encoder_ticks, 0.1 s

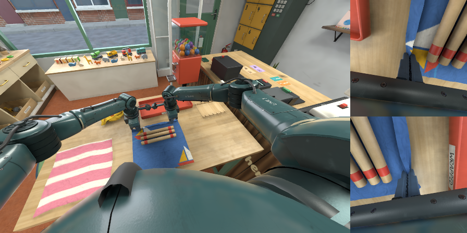R joints 72 26 -97 69 -101 71 -41, 536 -160 813, 0 -1 -100, 100 -6 0, 2. L joints 74 5 -100 52 84 -71 -44, 548 36 813, 1 -1 -100, -100 6 -1, 2. Torso joints 434. Base. Head -20 48. Camera 103 -27 1360, 63 -23 -74, -34 -94 0
2872,2343,950,2832,903,2861,1583,2,2888,2110,910,2644,3000,1243,1546,2,434,0,0,2048,1820,2595

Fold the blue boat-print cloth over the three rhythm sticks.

2870,2347,948,2839,900,2857,1588,1,2886,2111,910,2645,3002,1240,1544,0,434,0,0,2048,1819,2595
